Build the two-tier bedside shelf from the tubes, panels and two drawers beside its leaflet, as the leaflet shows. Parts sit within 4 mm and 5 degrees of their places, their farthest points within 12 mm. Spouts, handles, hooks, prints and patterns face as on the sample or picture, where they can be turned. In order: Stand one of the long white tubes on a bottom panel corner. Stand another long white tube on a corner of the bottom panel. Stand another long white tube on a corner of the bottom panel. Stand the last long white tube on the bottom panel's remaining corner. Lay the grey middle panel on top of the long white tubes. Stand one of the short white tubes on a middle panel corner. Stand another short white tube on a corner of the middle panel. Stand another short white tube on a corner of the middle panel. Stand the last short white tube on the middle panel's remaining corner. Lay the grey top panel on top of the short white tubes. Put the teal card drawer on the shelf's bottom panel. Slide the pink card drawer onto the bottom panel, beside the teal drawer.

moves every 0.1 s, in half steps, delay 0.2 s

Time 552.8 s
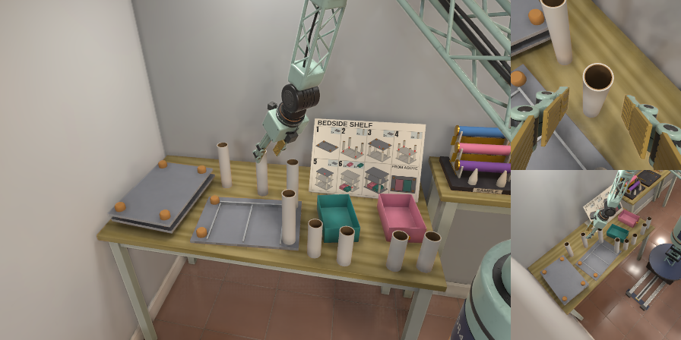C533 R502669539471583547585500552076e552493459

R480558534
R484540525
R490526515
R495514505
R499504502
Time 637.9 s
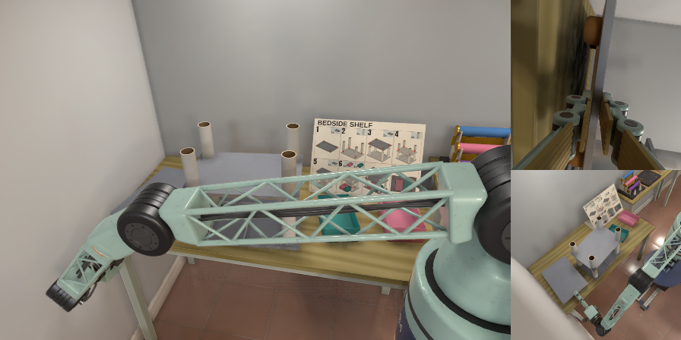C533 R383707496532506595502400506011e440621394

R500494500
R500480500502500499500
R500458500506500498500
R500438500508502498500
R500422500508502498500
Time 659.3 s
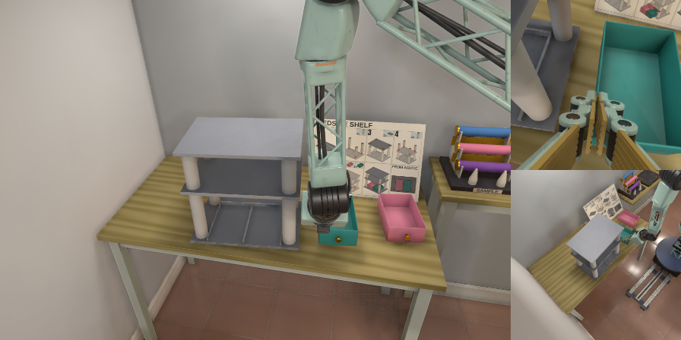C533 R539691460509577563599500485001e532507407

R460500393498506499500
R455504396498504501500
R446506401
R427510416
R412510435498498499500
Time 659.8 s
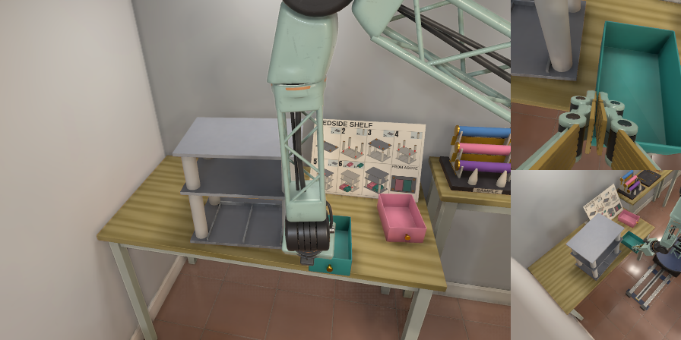C533 R525691430513577562598500479001e520508379

R397512458498496499500
R389510475
R384510493499494502500
R385508505499492504500
R385510513
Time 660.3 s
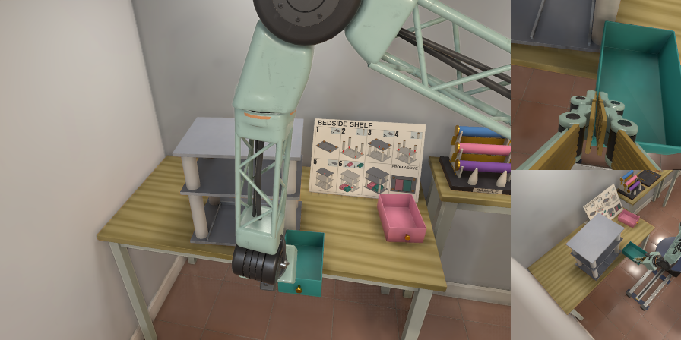C533 R500694422514577562598498480001e514513365

R389510520501494504500
R405510532501494504500
R430514540
R462512542502494506500
R487510535
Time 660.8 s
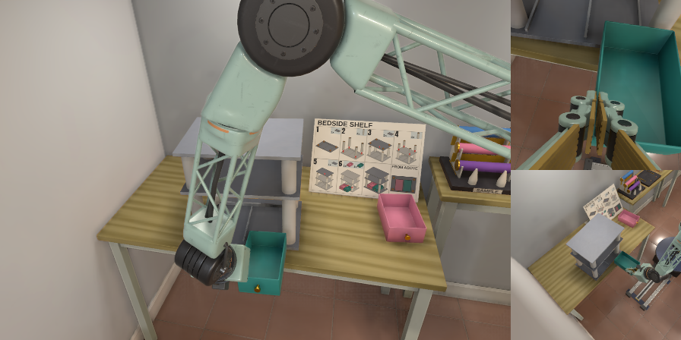C533 R475697428513578561598498482001e509522367

R500506521
hold
hold
hold
R503502518
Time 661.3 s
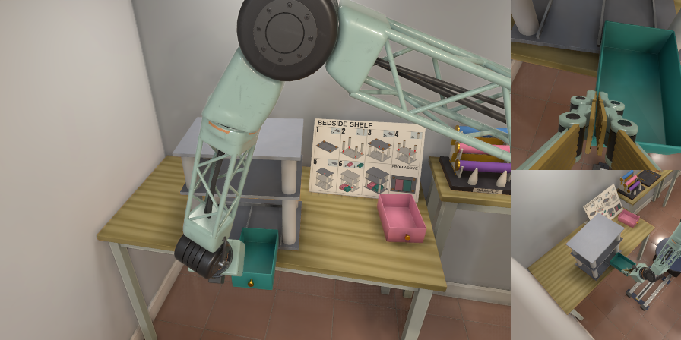C533 R473698433510578562599500485001e510523371

R506502536
R507502556
R510500566
R512502573500500500500
R512502575
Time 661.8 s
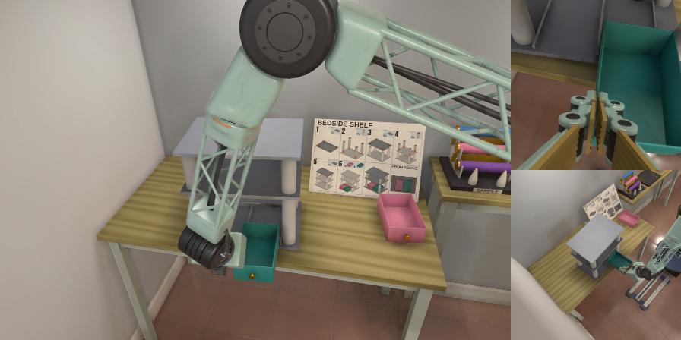C533 R475699443510578562599500484001e511524378

R511500578
R511500576
R511500576
R511500576
R512500575
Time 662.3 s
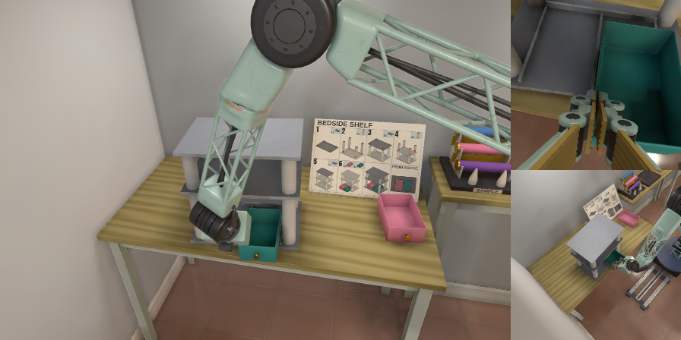C533 R478699464510578562599499484001e515526393

R512500573
R508504560
R506510546
R504510530
R503510520
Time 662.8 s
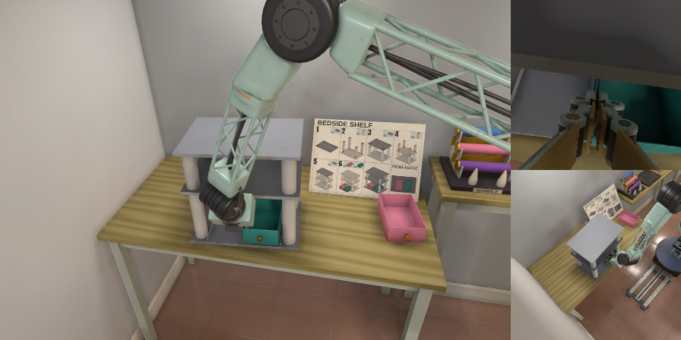C533 R481700481510578562599499484001e519528406

R501508512
R501506510
hold
hold
hold
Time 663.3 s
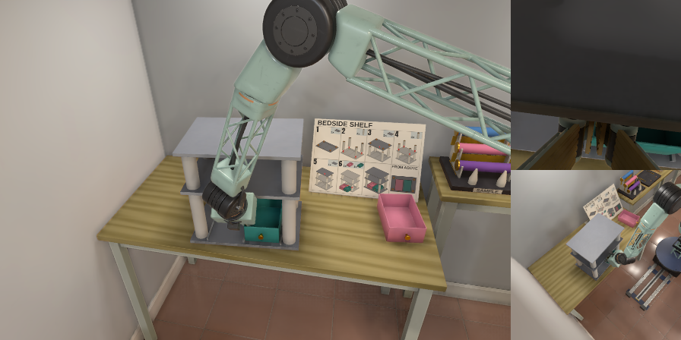C533 R481702485510578562599500484001e520531408

hold
R500500500500500500524
hold
hold
hold
hold
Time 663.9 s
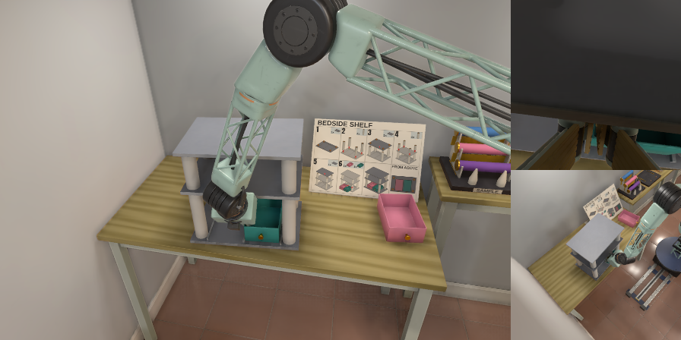C533 R481702485510578562599500484016e520531408

hold
R499498498
R499486490
R500470477500498500500
R505452457
R516444439
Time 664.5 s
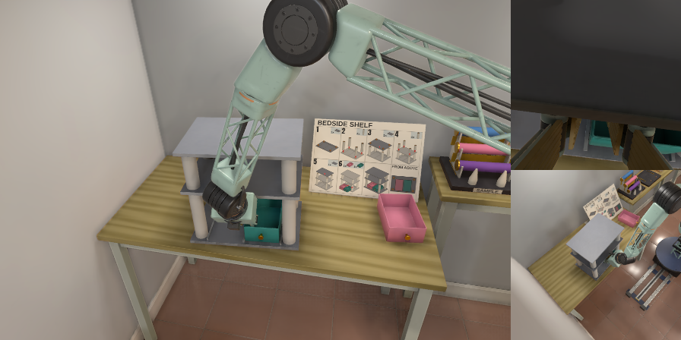C533 R481699482509578562599500485030e520528406

R540452429498506499500
R563470429496512499500
R581488434496512499500
R592496441497512497500
R601500451496508493500
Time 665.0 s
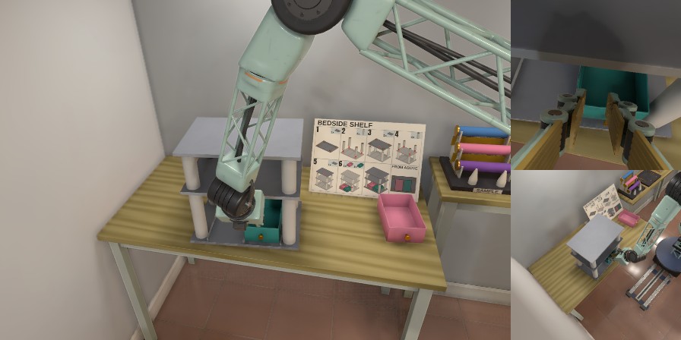C533 R491689466510578561598501482030e523512396

R605500461497504490500
R608500472497500488500
R611500482496496487500
R612498494496490487500
R613498502494486487500
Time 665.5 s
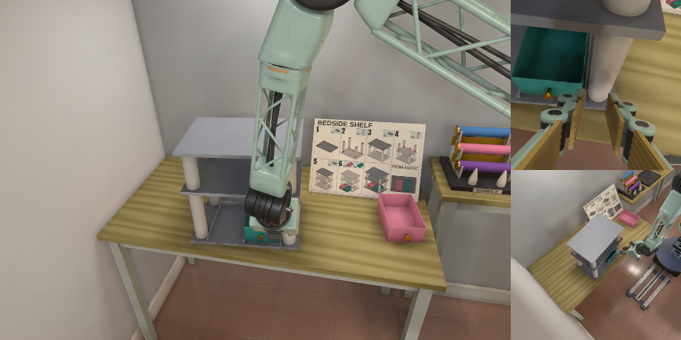C533 R517688455514579560598497481030e527506396

R613500512492486488500
R611500519490486488500
R607498527490484492500
R606498529488484495500
R607500533487488497500
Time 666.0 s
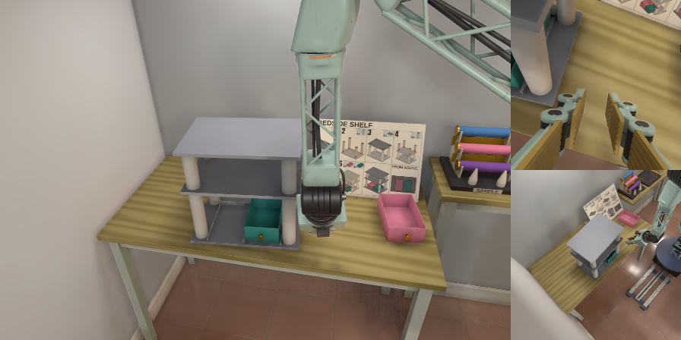C533 R549688458511581557599488498030e538501410

R604500531487492499500
R602500532488498503500
R598500531489502505500
R596502532489506507500
R598504531490510509500
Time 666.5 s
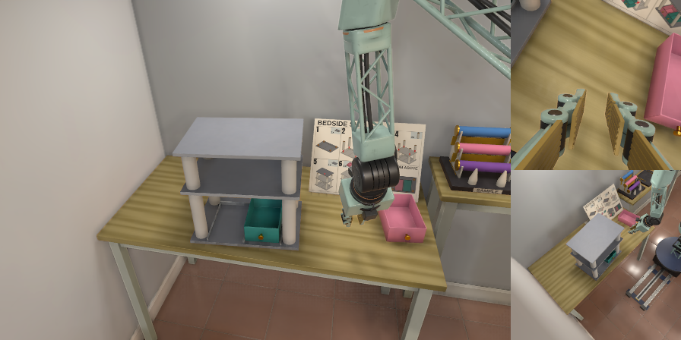C533 R573687465506587549599489506030e561496435

R591506531492514510500
R581508530494518510500
R560508521498518507500
R542506515499516502500
R521504509500510500500
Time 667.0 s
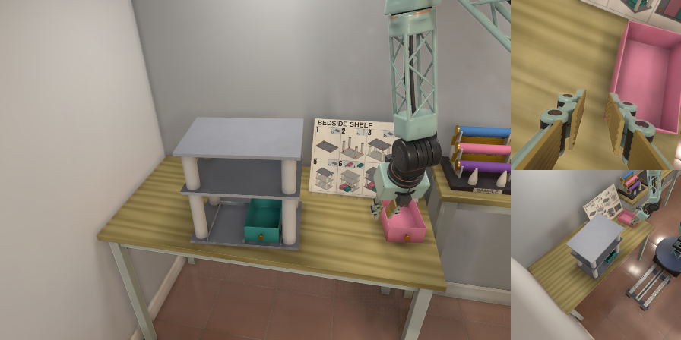C533 R597689473503590543600499496030e586496454

hold
R500500500
hold
hold
R501514502
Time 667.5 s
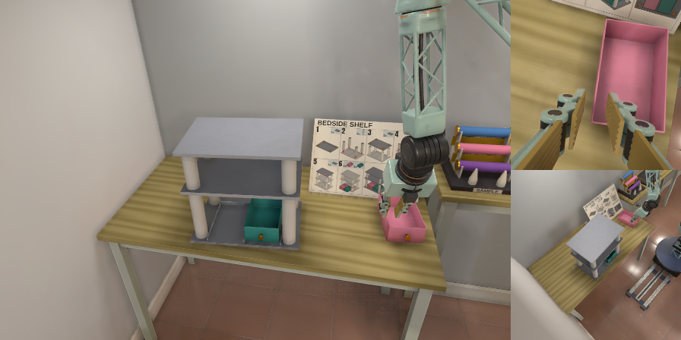C533 R601690475504591542599500490030e588496455

R502532506
R501550510500502500500
R501560512
R499556513
R500544508
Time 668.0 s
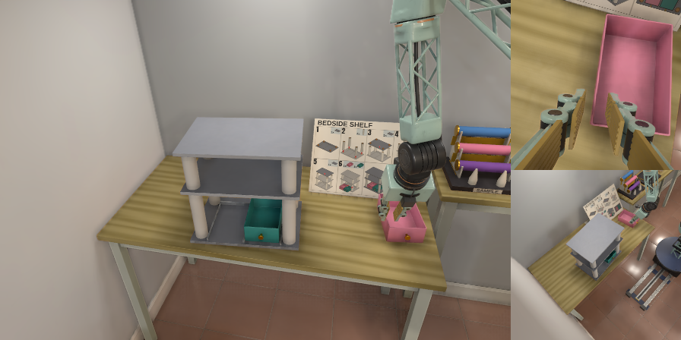C533 R601697476505591542599500489030e585507461

R501522502
hold
hold
hold
R500502500500500500470
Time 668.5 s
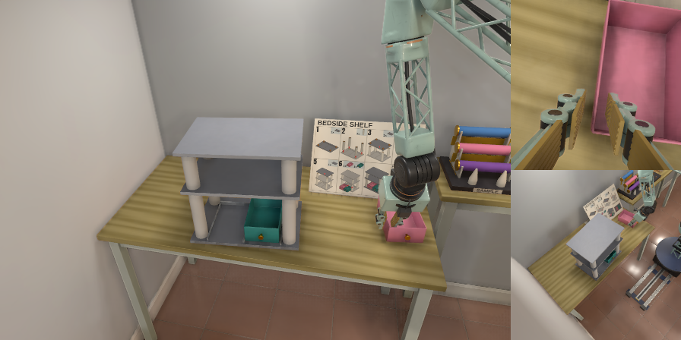C533 R601705478505591542599500489030e584513465

hold
hold
hold
hold
hold
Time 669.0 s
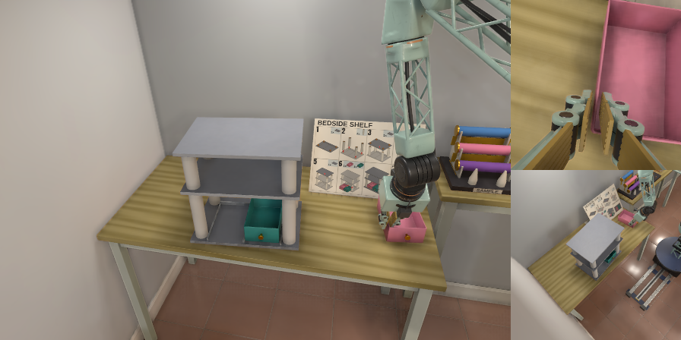C533 R601705478505590542599500489002e584513465

hold
hold
R500498500
R500486500
R500468500
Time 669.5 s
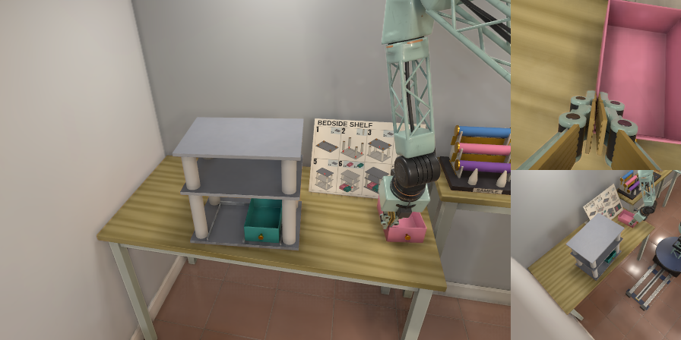C533 R601705478505591542599500489001e584513465

R483448492
R461434480
R438440463
R420454451
R408470444
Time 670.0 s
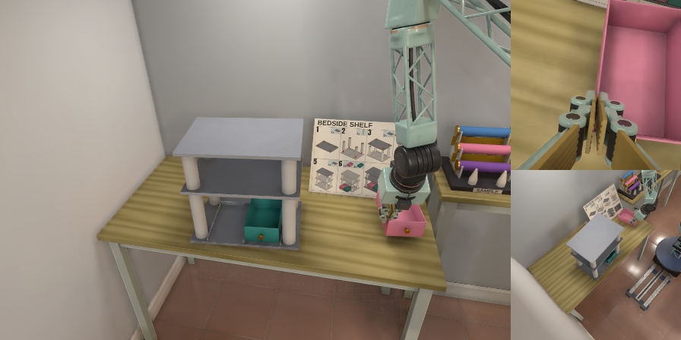C533 R596693475504591542599500489001e580499452

R406476439500498500500
R408482436
R412486435499496502500
R412492431498494501500
R412496431498494501500
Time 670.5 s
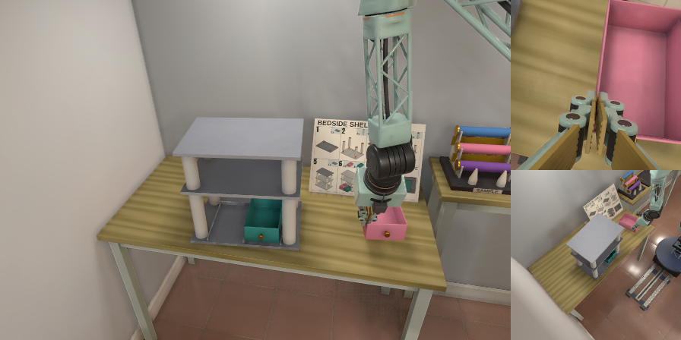C533 R572686460505590543599499489001e559492428

R412500431499494502500
R414504428499494502500
R414506428499494502500
R416510428498494501500
R412512431
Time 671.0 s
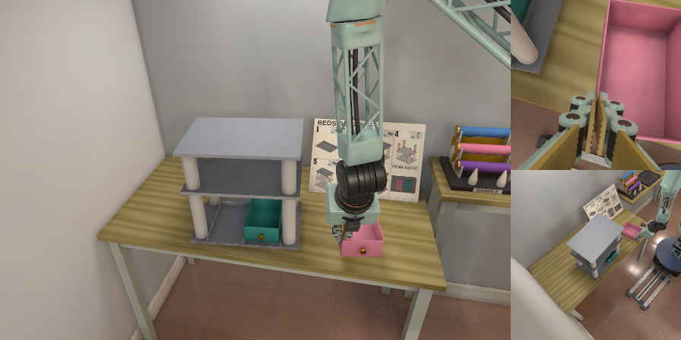C533 R549686441503590543600499494001e542492404

R408510438499496502500
R403510448499496502500
R398510455
R391510466
R391510474
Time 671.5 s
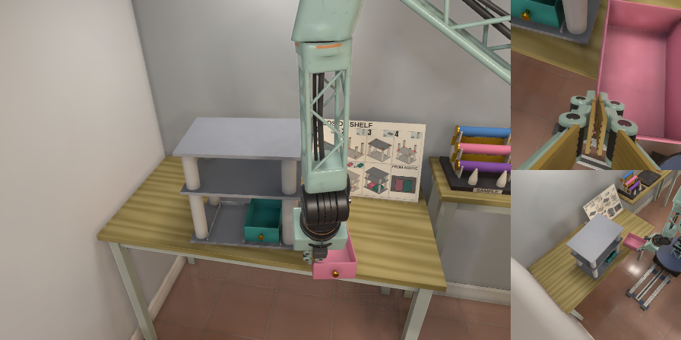C533 R525689424502590543600499497001e529495383

R388510485499500502500
R386508494
R386508500499502504500
R388508506501504504500
R388506514501504504500
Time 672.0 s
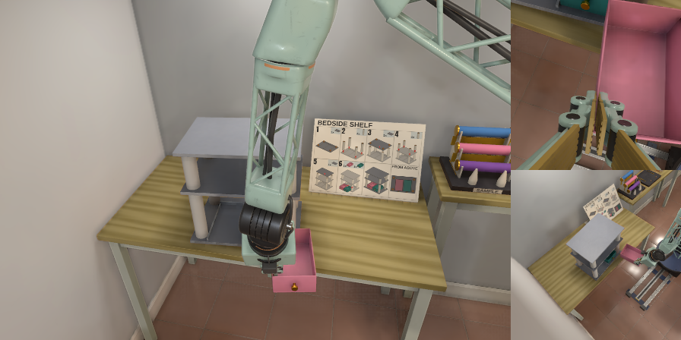C533 R495692419504591542600498495001e522502375

R389506518501504504500
R388506523502504506500
R389508526504504505500
R391506532504504505500
R394508536504504505500
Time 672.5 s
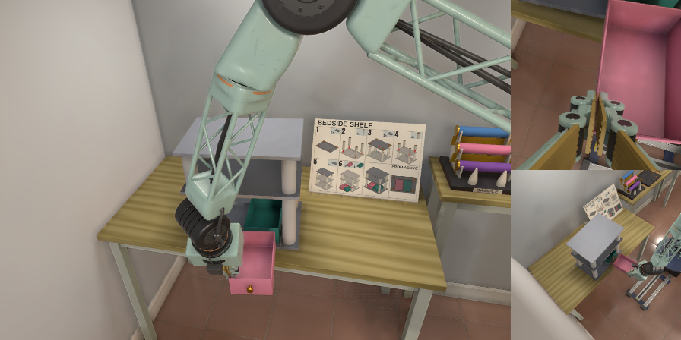C533 R463694423507591541599498489001e514515374

R406508543504504505500
R426512549504502505500
R458514549504500505500
R485512544
R500506531
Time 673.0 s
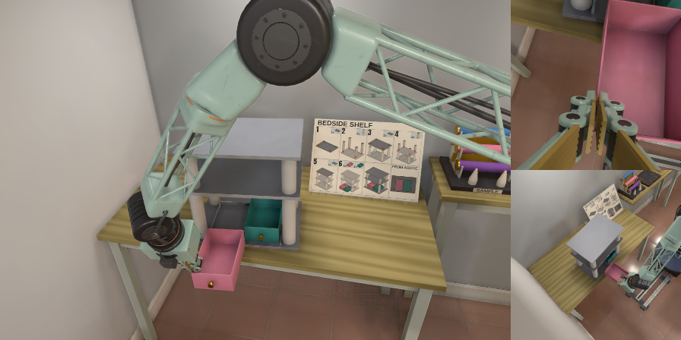C533 R441697432508591541599498484001e508530378

hold
hold
hold
R502502516
R506504536
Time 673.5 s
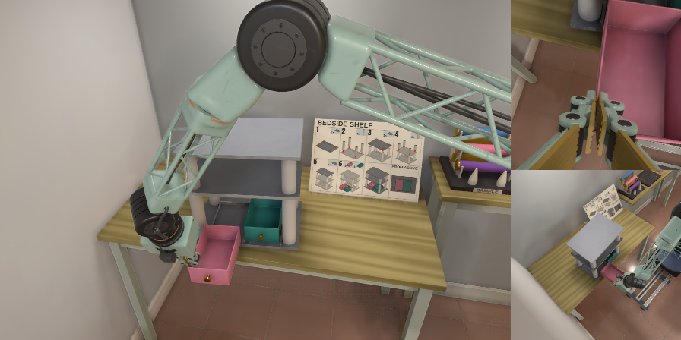C533 R441698436506590542599500485001e509530380

R509504556498500501500
R510502568
R512502575
R511504578
R511502576
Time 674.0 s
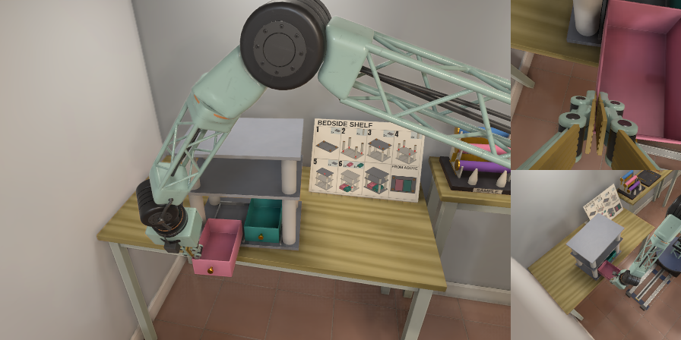C533 R443698449506591541599500485001e511532390

R510502572
R508504560
R506508546
R504510530
R503510520
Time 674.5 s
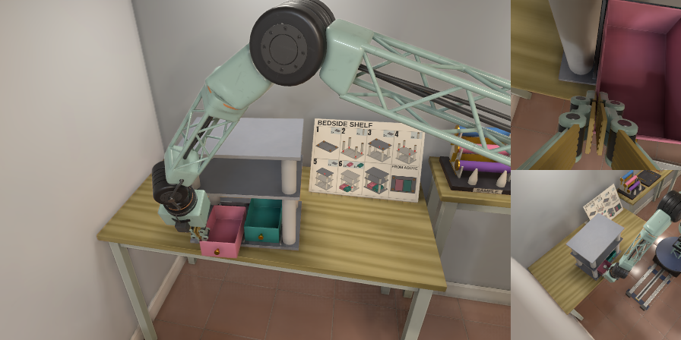C533 R446700467506591541599500485001e514536401

R502508514
R501506512
hold
hold
hold
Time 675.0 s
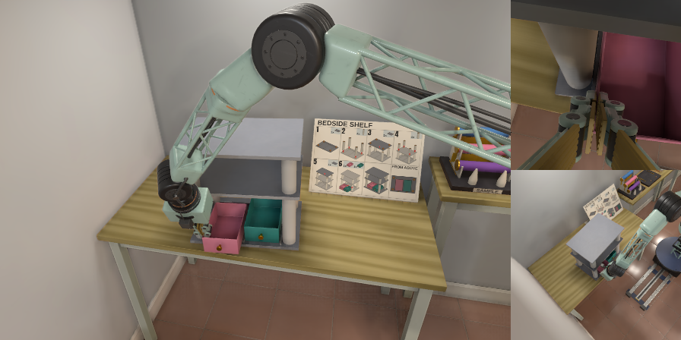C533 R447702472506591542599500485001e514538403

hold
R500500500500500500526
hold
hold
hold
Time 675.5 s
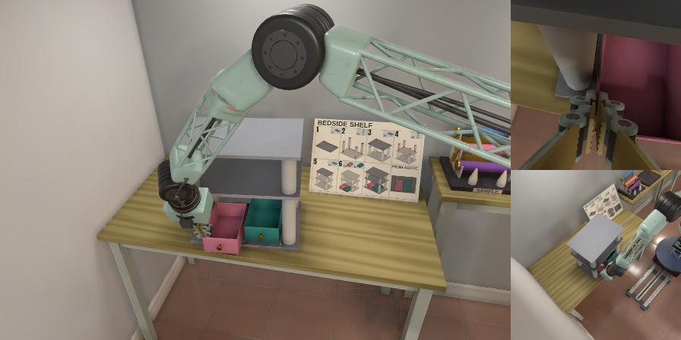C533 R447702472506591542599500485007e514538403

hold
hold
R499498498
R500484492
R500464484
R504444470502498499500
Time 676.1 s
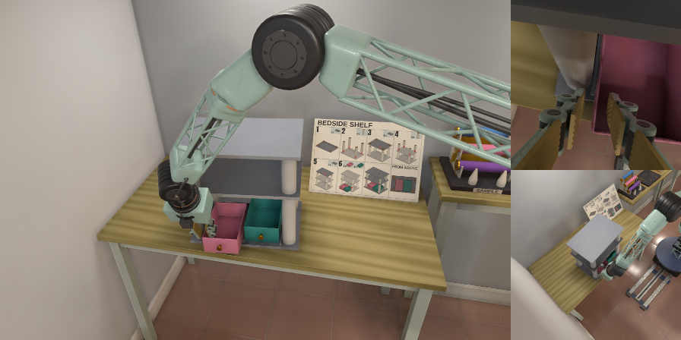C533 R447701471506591542599500485032e515537403

R514438455503498497500
R537456438511500495500
R556486431515504496500
R554524441515504496500
R539546462511502495500
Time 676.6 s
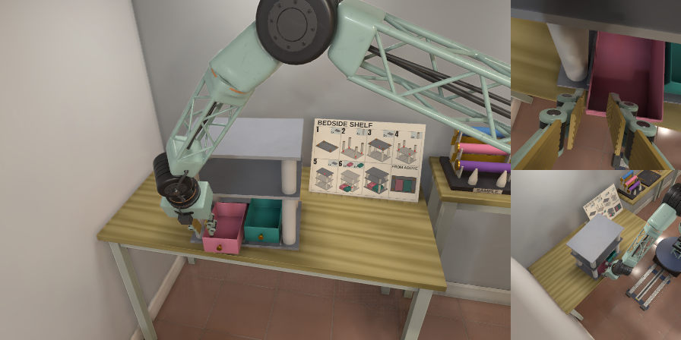C533 R452690460506588547599501486032e516523392

R522560490
R510556512501502498500
R505534534
R508514545
R509500554
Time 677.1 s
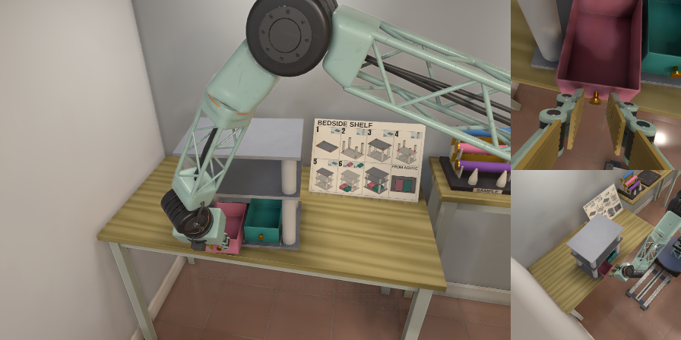C533 R459701455508585553599500485032e512531390

R509498556
R506502546
R506500538
R503500526
R501500518
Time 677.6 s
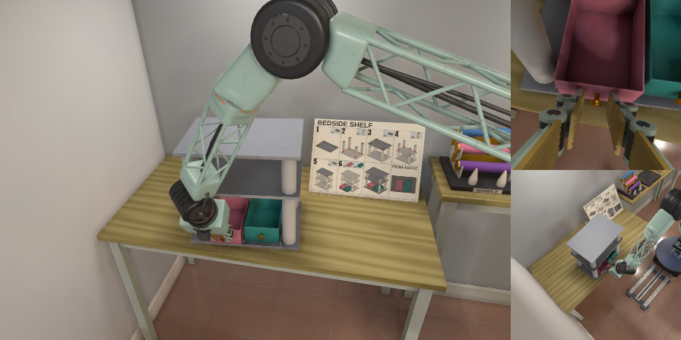C533 R461702468509585552599500484032e515532399

hold
R501500504
hold
hold
hold
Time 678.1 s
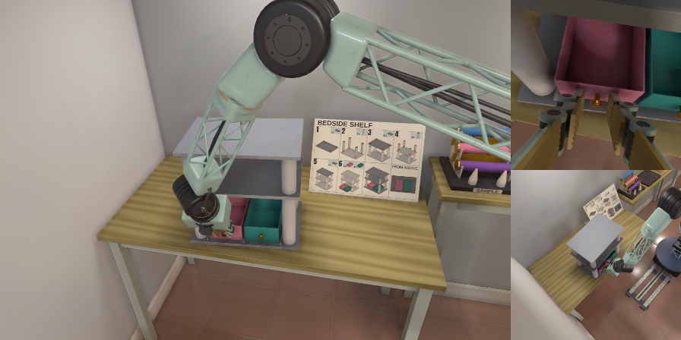C533 R461702472508585552599500485032e515532401

R497492482500498500540
R494480462500496500540
R491462438500492500540
R489450424499492498540
R489440424499492498540
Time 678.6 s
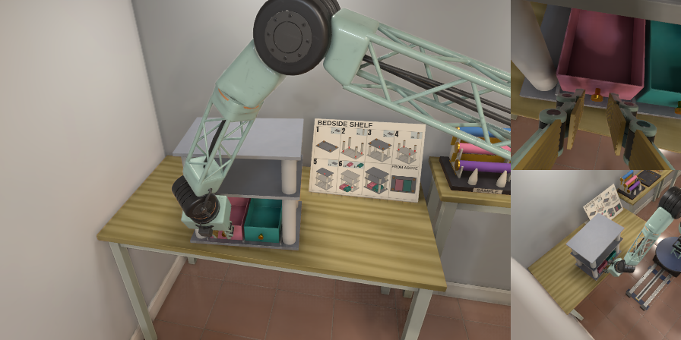C533 R460698464506585553599500488050e515527396

R489440437499494498540
R495454458499496498540
R496470472498498499527
R499488488
R499494498
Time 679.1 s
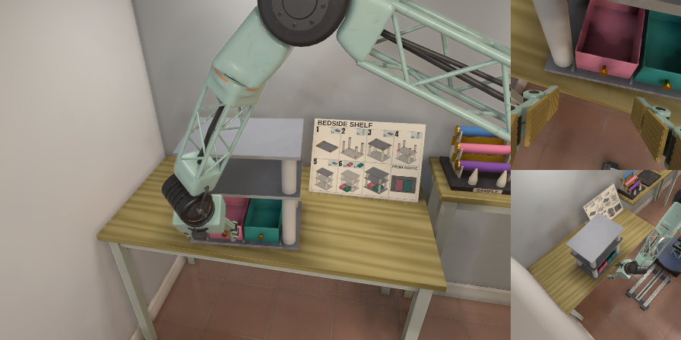C533 R458685450503585553600500494121e517515384

hold
R500500500
hold
hold
hold
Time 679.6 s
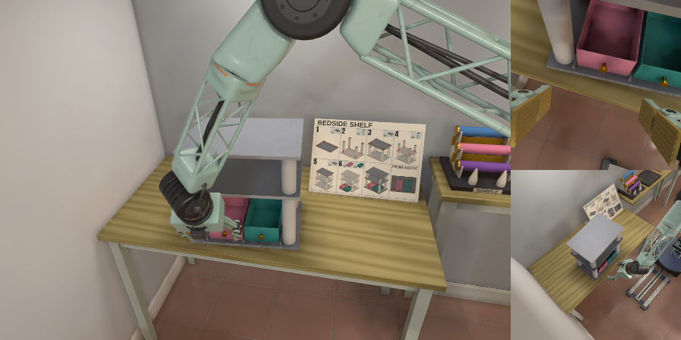C533 R458684449503585553600500494120e518514384

hold
hold
hold
hold
hold
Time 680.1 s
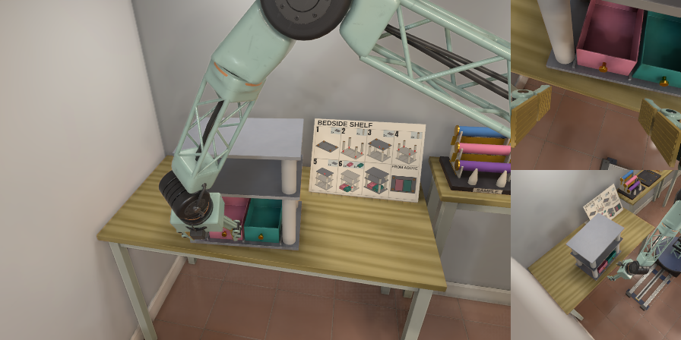C533 R458684449504585553600500494120e518514384

hold
hold
hold
hold
hold
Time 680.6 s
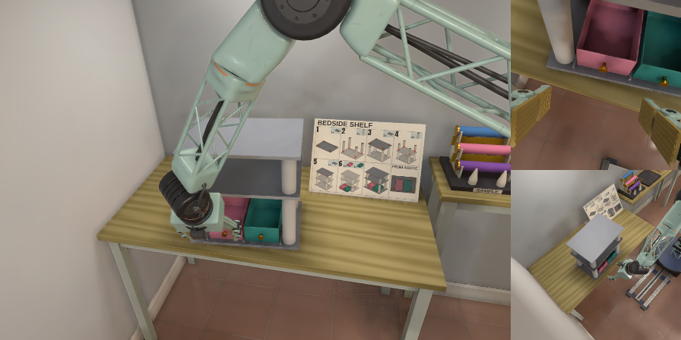C533 R458684449504585553600500494120e518514384

done
